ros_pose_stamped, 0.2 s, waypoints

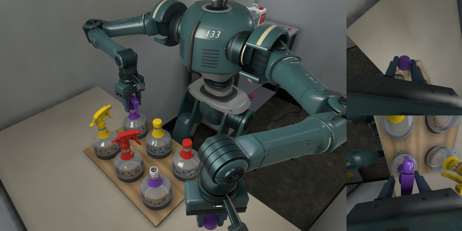R 320 -159 162, 1 -1 -100, 100 9 1, 52. L 513 375 251, -1 0 -100, 74 -68 0, 32. Base. Camera 730 486 748, -53 -54 -65, -70 71 -1
right_pose: {position: {x: 0.3199, y: -0.1594, z: 0.1620}, orientation: {x: 0.675, y: 0.738, z: 0.000, w: 0.006}}
right_gripper: {position: 0.0520}
left_pose: {position: {x: 0.5134, y: 0.3755, z: 0.2513}, orientation: {x: 0.916, y: 0.402, z: -0.004, w: 0.000}}
left_gripper: {position: 0.0321}
base: {forward: 0.0000, left: 0.0000, turn_left: 0.000}

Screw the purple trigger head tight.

right_pose: {position: {x: 0.3199, y: -0.1594, z: 0.1550}, orientation: {x: 0.675, y: 0.737, z: 0.001, w: 0.006}}
right_gripper: {position: 0.0024}
left_pose: {position: {x: 0.5133, y: 0.3756, z: 0.2511}, orientation: {x: 0.914, y: 0.405, z: -0.001, w: -0.001}}
left_gripper: {position: 0.0006}
base: {forward: 0.0002, left: 0.0001, turn_left: 0.001}
